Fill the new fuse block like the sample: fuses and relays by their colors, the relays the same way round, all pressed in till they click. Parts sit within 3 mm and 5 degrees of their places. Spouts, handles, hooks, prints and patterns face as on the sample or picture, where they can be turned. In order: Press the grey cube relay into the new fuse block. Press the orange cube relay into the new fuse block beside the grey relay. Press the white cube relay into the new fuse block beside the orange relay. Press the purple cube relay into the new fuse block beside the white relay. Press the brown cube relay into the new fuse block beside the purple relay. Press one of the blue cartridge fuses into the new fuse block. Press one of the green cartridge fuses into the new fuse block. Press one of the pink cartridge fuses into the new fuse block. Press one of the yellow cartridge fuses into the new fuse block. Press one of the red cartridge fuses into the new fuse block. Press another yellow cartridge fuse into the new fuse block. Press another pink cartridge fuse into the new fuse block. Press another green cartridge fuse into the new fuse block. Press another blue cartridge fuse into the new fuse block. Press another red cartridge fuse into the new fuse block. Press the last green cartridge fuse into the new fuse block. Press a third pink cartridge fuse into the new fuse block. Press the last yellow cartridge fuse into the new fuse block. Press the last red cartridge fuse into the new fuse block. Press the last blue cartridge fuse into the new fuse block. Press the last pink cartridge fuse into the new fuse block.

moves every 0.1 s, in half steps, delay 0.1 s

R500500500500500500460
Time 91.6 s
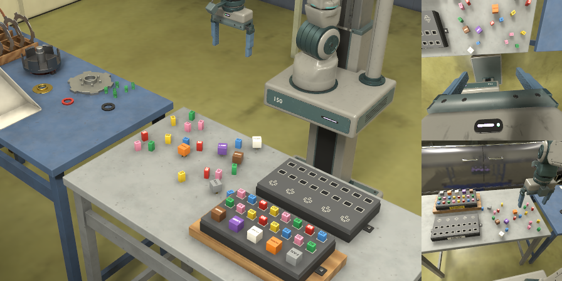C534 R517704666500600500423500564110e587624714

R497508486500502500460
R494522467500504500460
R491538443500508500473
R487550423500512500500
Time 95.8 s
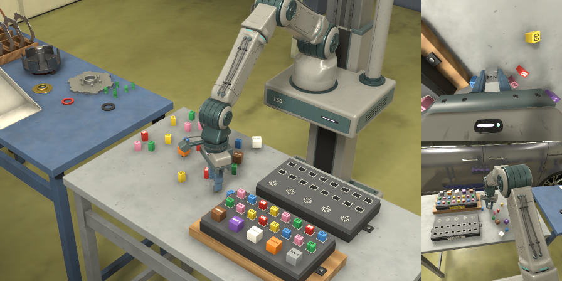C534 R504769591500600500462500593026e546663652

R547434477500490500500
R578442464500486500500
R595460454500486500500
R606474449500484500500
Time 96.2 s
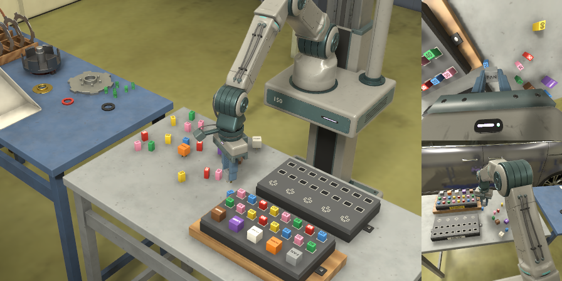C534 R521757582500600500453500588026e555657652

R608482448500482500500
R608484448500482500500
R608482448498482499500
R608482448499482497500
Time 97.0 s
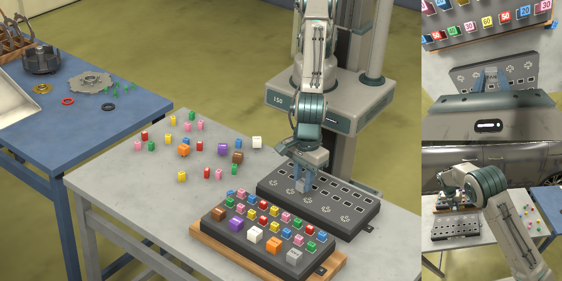C534 R565750561500600500432500574026e575660642

R606498449500484500500
R588514456498486499500
R566528468498490499500
R537536482
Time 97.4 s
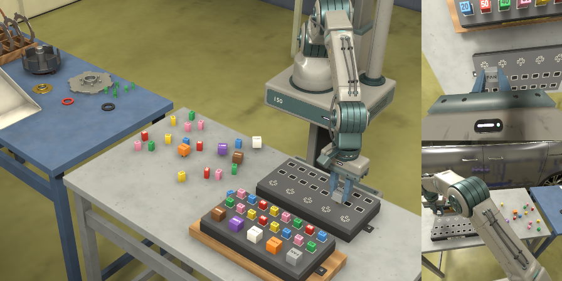C534 R584753552500600500425500567026e583668636

R515534493500498500500
R501522498
R500512500
hold
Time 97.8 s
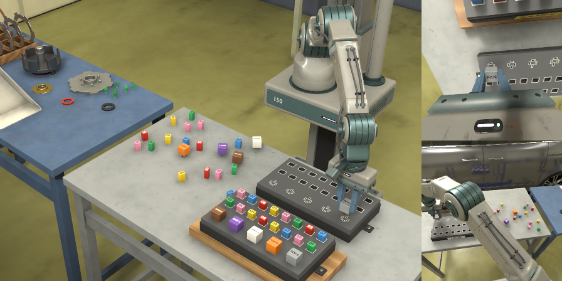C534 R586758551500600500425500566026e584671634

R499500502
hold
hold
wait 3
R498508496
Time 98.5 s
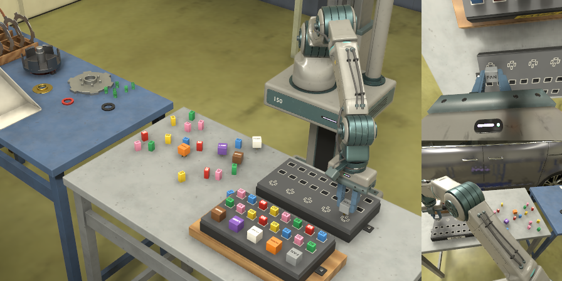C534 R586758551500600500425500566026e584671634

R498516492
R499516494
hold
R500500500
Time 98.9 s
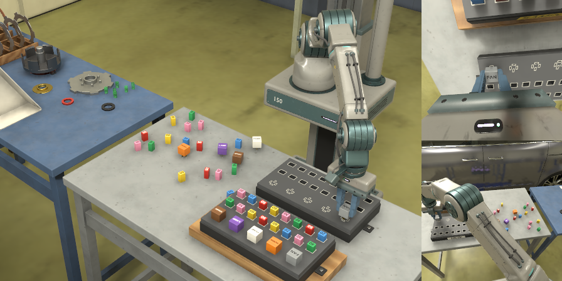C534 R585761550500600500425500566026e584673633

hold
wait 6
R499500502
R499506502
R500510500
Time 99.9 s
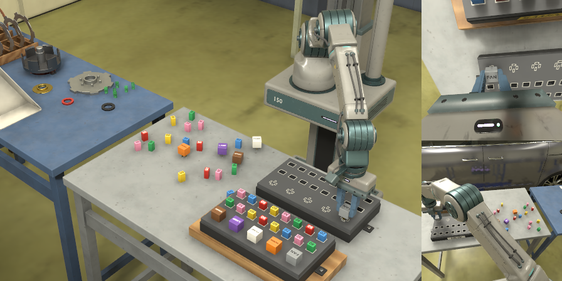C534 R585761550500600500425500566026e584673633

R500512500
R500512500
hold
hold
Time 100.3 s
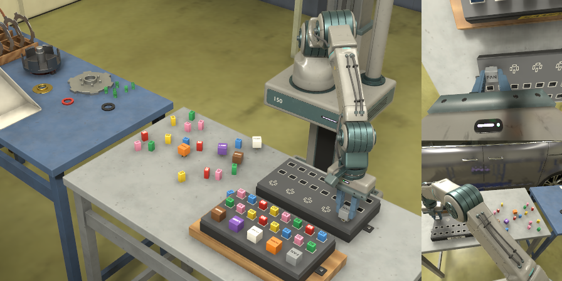C534 R585763550500600500425500566026e584673632

hold
R500516500
R500524500
R500532500
R500538500
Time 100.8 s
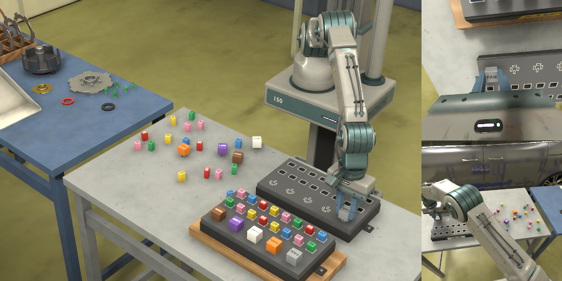C534 R585763550500600499425500566026e584674632

R500540500
R500540500
R500540500
hold
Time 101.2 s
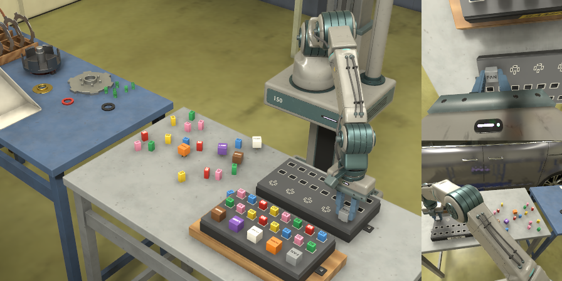C534 R585764550500600499425501566026e584674632

hold
hold
R500522500
R500510500
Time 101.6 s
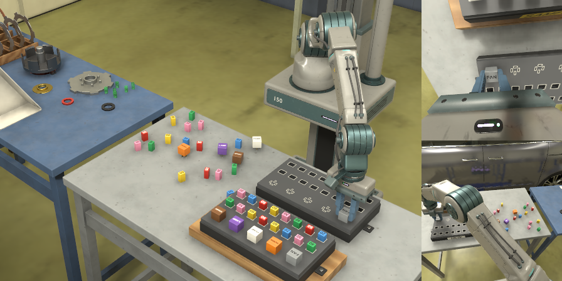C534 R585765550500600499425500566026e584674632

R500502500
R500496500
R500494500
hold
hold
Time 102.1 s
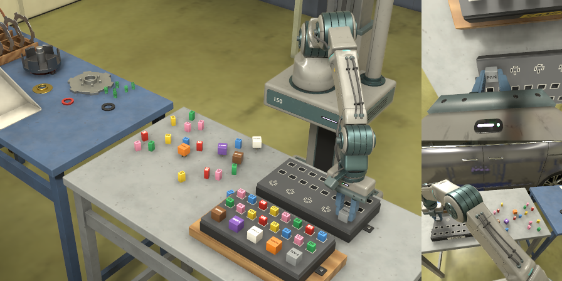C534 R585765550500600500425500566026e584674632

R500494500500500500510
hold
hold
hold
hold
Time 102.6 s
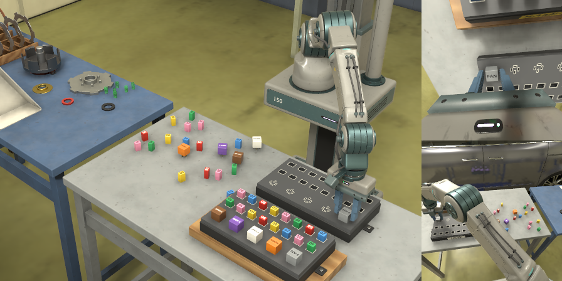C534 R585764549500600500425500566036e584674632

hold
R499480502
R495460504500502500500
R472452522500510500500
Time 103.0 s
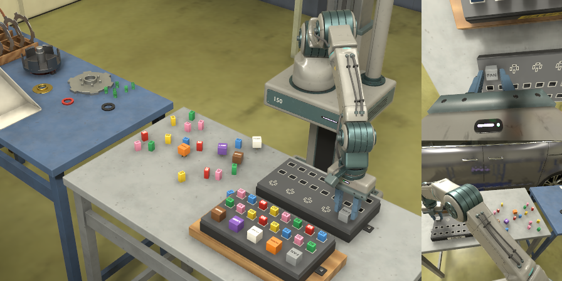C534 R585759550500600500425500566036e584672633

R445460545500520500507
R422474563500530500500
R411492572500536500500
R406504576500538500500
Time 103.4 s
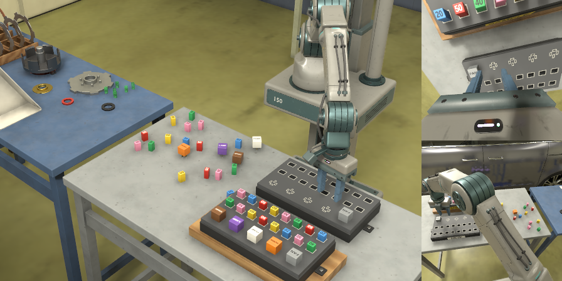C534 R570754562500600500440500580043e579660642

R403504577500538500500
R403502577502540501500
R403504577502542501500
R406504576500542500500
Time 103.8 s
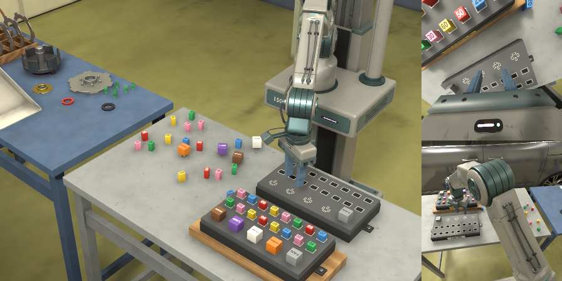C534 R550755578500600500466500594043e572651651

R406504576500544500500
R405504575501544498500
R405504575501544498500
R403502577500544500500
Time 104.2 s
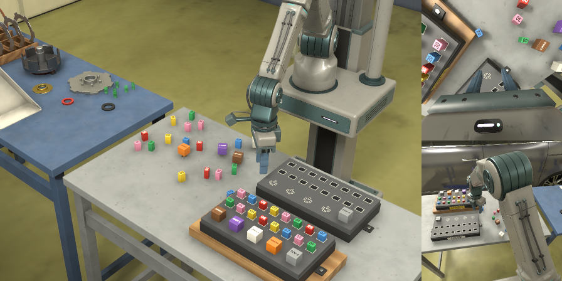C534 R530756595500600500498500600043e565647658

R405502578502544501500
R406504576502542501500e462496527
R406506576500542500500e459498525
R403504577500540500500
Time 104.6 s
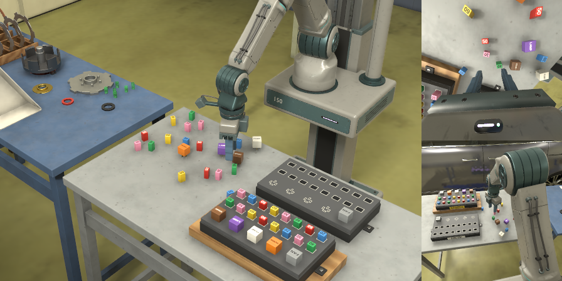C534 R509757611500600500530500595043e558646664

R405504575500540500500
R405504575500538500500
R407506575500536500500
R420514564502530501500
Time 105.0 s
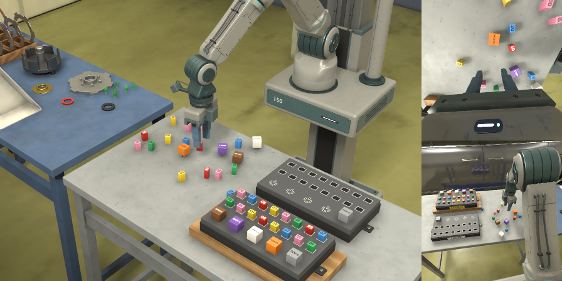C534 R489758627500600499555500583043e549648668

R439524550502522501500
R462530530500514500500
R484532513
R496524502
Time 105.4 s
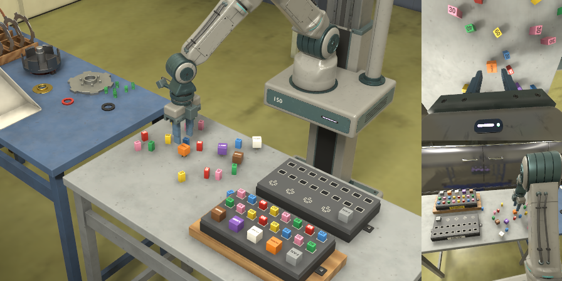C534 R480763635500600500565500576043e542652668

R500512500
hold
hold
hold
R503518499
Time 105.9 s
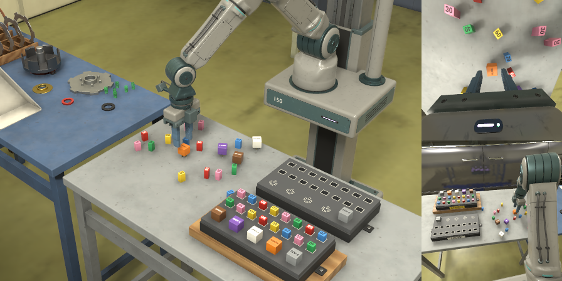C534 R480765635500600500565500576043e542652667

R503536499500502500500
R502538501
R500526500
R500514500
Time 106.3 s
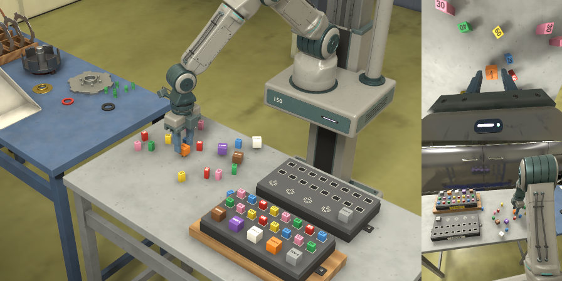C534 R480771635500600500565500576043e540655665

hold
hold
R499498502500500500460
R500500500500500500460
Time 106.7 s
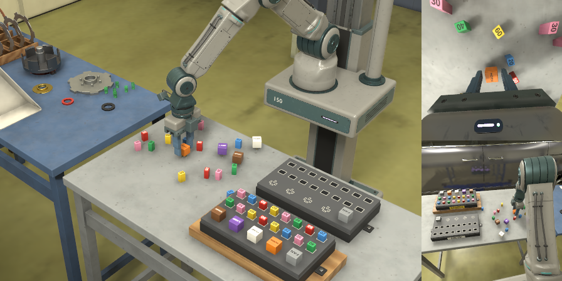C534 R480772635500600500565500576040e539656665

R500500500500500500474
hold
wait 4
R500484500
R505468496500496500500
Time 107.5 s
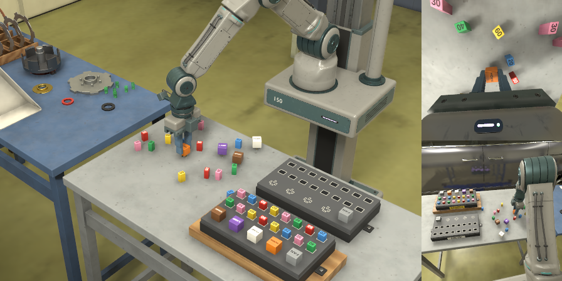C534 R480771635500600500565500576026e540655665

R528454478500474500500
R555452455500448500500
R578462440500432500500
R589480430500424500500
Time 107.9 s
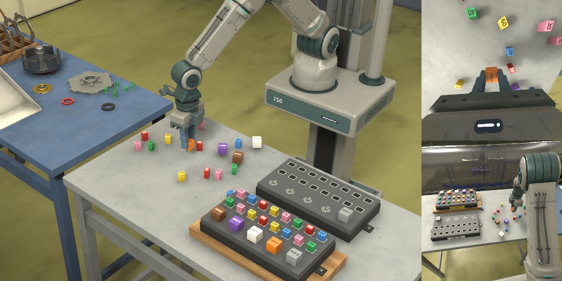C534 R488763628500600500544500590026e547649667

R588490429500422500500
R586490431500420500500
R584490434500420500500
R580490436500420500500
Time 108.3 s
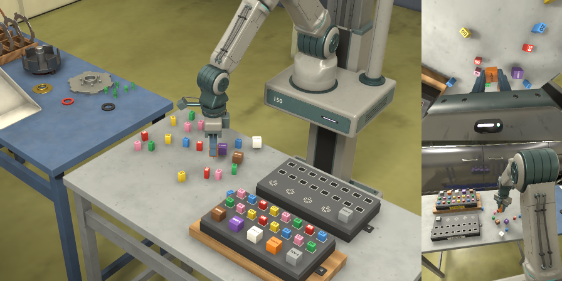C534 R507760614500600500487500599026e553647665

R577492437498422499500
R578490440498422499500
R578490440500420500500
R576490438500420500500
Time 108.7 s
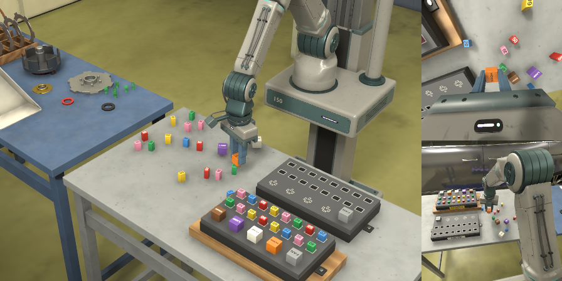C534 R524758600500600500434500575026e557647662

R576492438498422499500
R576492438498422499500
R578492440499420502500
R579492438499420502500
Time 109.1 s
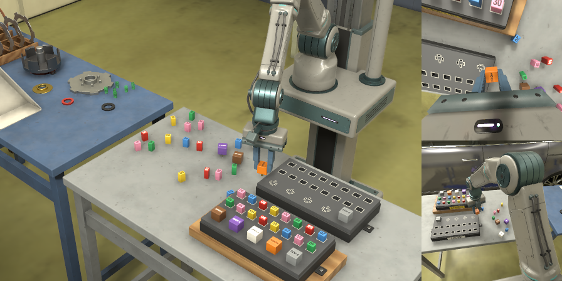C534 R540757587500600500403500525026e559650657

R581488435500422500500
R584490434500422500500
R586490431498420499500
R589492430498422499500
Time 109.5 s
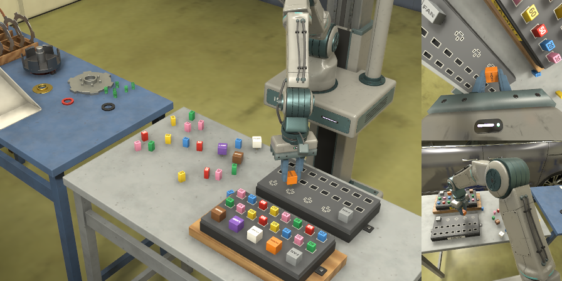C534 R558755573500600500406500467026e562656650

R580500436500432500500
R568512447499446502500
R543524466497466501500
R519530484498484499500
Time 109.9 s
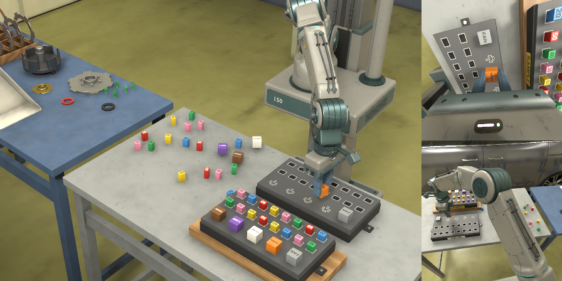C534 R574756560500600500430500428026e566664641

R503522495500494500500
R500512500500498500500
hold
hold
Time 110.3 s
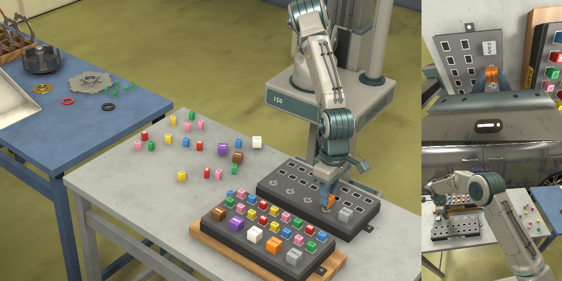C534 R575760559500600500434500425026e566666640

hold
hold
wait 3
R500504500
R501508498
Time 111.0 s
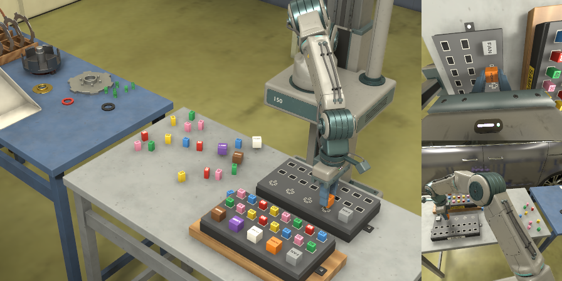C534 R575760559500600500434500425026e566667640

R501512498
R500512500
R500512500
R500512500
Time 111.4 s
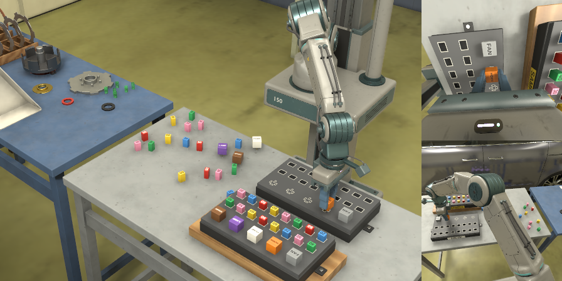C534 R575763559500600500434500425026e566668639

R500512500502500501500
hold
hold
R500518500500500500500
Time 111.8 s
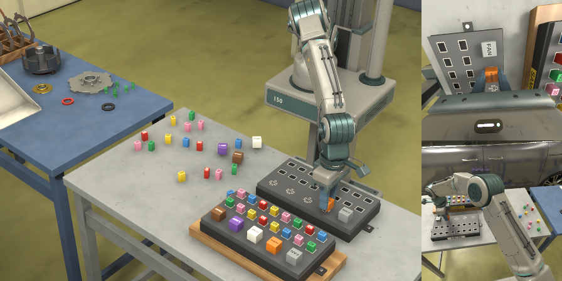C534 R575763559499600500434500425026e567668639

R500526500
R500532500
R500538500
R500540500
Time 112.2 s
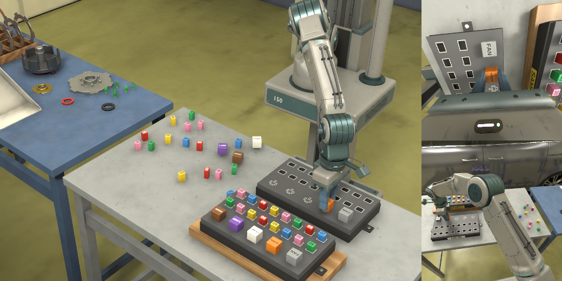C534 R575764559499600499433499425026e567668638

R500542500
hold
hold
hold
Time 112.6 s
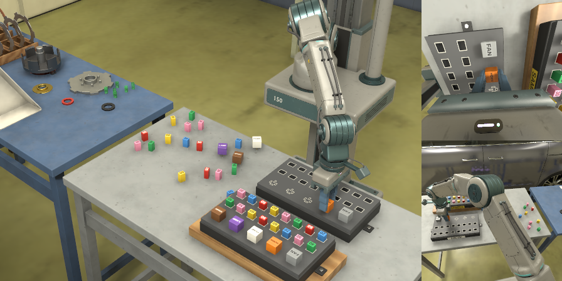C534 R575764559499600500433499425026e567669638

hold
R500522500
R500510500
R500502500
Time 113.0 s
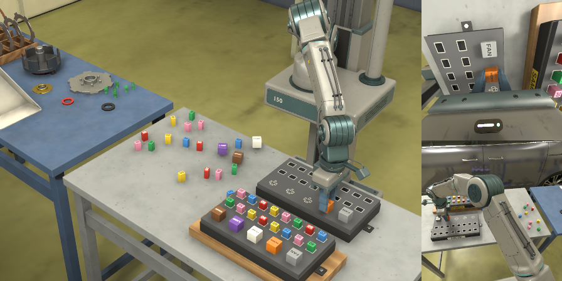C534 R575765559499600500434499425026e567669638

R500496500
R500494500
hold
hold
R500494500500500500510
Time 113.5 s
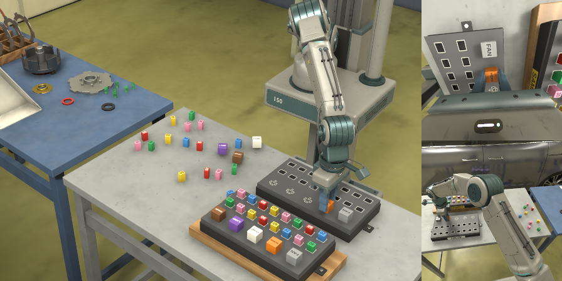C534 R575765559499600500434500425026e567668638

hold
hold
hold
hold
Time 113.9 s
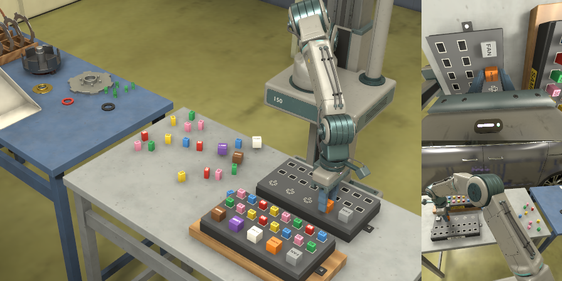C534 R575764559499600500434500425036e567668638

hold
R500480500
R497460505500504500500
R485452533500524500500e491458535
R470460564500548500507
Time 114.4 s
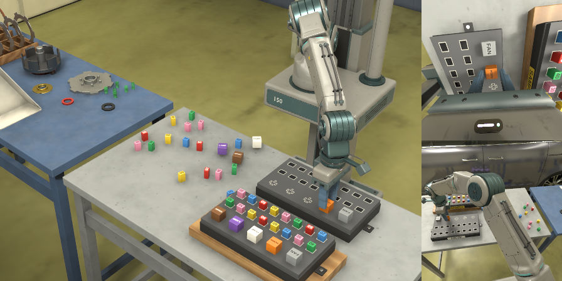C534 R574758560499600500431499427036e566663642

R460476586500566500500
R457494597501574498500
R455506598501576498500
R455504593500576500500
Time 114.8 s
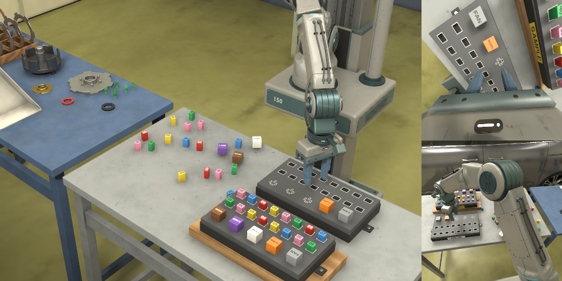C534 R566755578500600500405500468043e565649656

R460504589502576501500
R462504588503576499500
R460504587501576498500
R458504585500576500500
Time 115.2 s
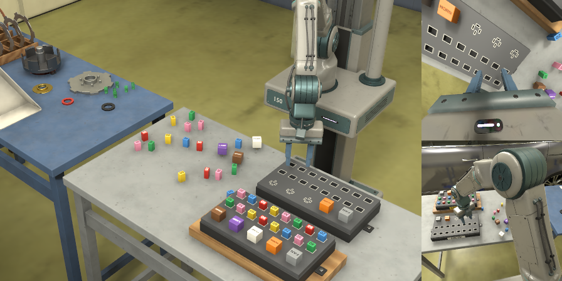C534 R556756600500600500405500531043e568641667

R460504587500576500500
R460504587501576498500
R459504588501576498500
R458506590502576501500
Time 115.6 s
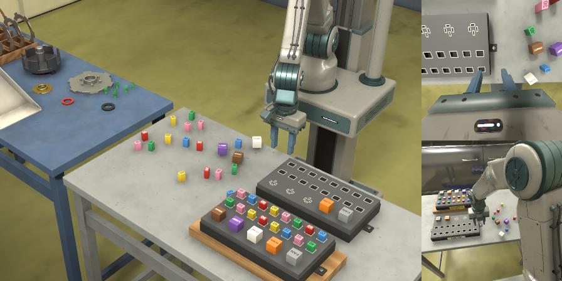C534 R549756616500600500431501573043e570635676

R457506594502576501500
R456506596500574500500
R460514587500564500500
R467524572500552500500
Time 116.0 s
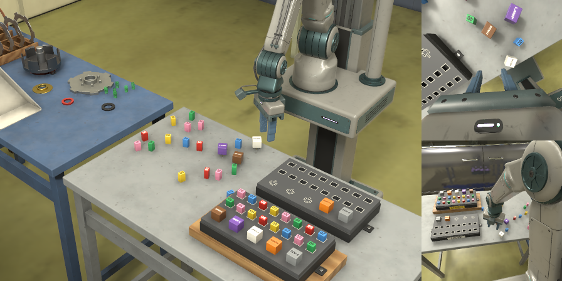C534 R540758636500600499480501598043e570631684

R479532544502532501500
R491532520502516501500
R498524503
R500512500
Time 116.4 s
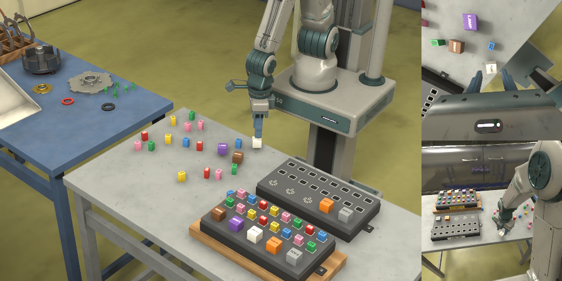C534 R536764644500600500501500600043e568633682

hold
R500500500
hold
hold
R501518498
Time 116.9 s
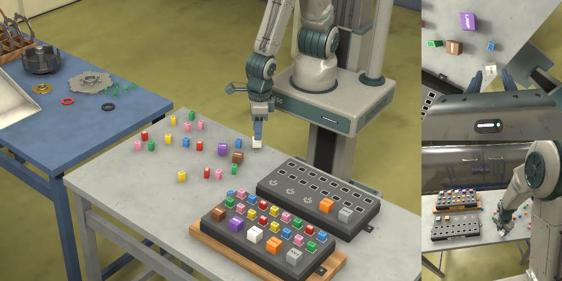C534 R536765644500600500501500600043e568633682

R499534497
R499536497
R501526498
R502514501
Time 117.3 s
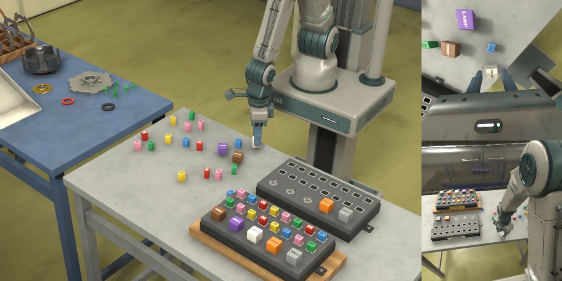C534 R536771644500600500501500600043e564636677

R500506500
hold
R500500500500500500460
R500500500500500500460
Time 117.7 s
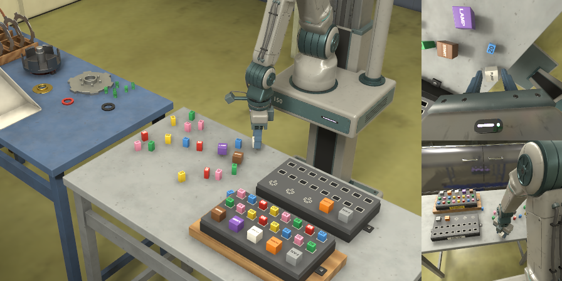C534 R536772644500600500501500600043e564636676

R500500500500500500460
R500500500500500500490
R500500500500500500490
R500500500500500500490
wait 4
R500484500
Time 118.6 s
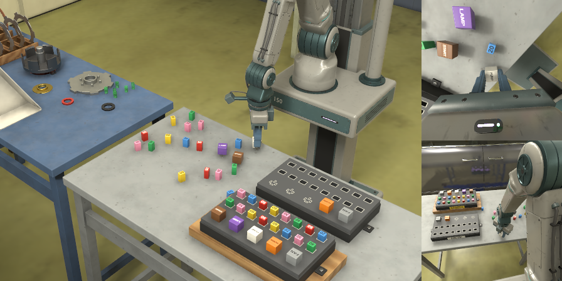C534 R536772644500600500501500600026e564636676

R502468497500496500500
R511454474500474500500
R519452448500450500500
R527462426500434500500
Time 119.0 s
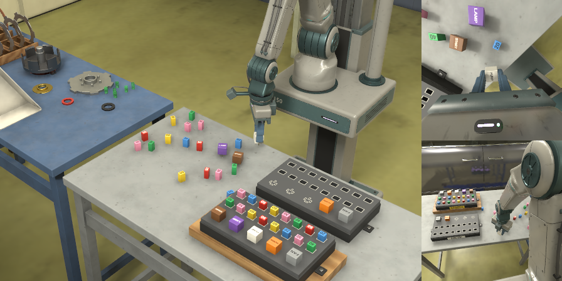C534 R538764638499600500482500598026e568634680

R531478417500426500500
R532486415500424500500
R532488418498424499500
R530488421498426499500
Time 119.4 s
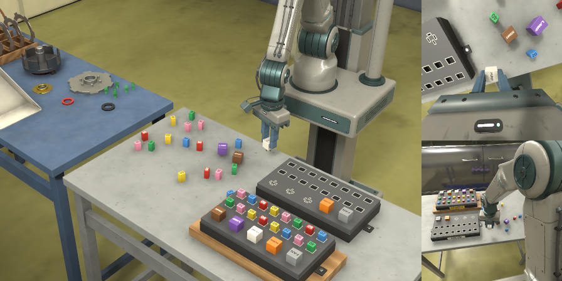C534 R545760620500600500433500574026e568636675

R528490424500426500500
R528490424500424500500
R528490424500424500500
R528490424498424499500
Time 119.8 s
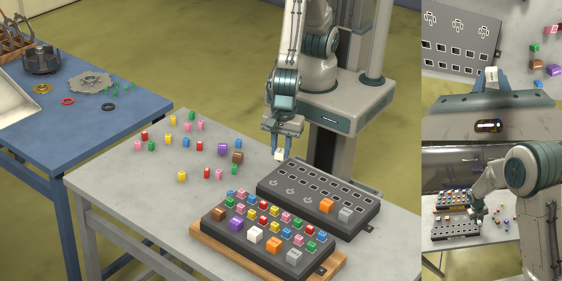C534 R552758602500600500402500520026e565640668

R531490424498424499500
R529488423500426500500
R531488419499426502500
R532490415497424501500
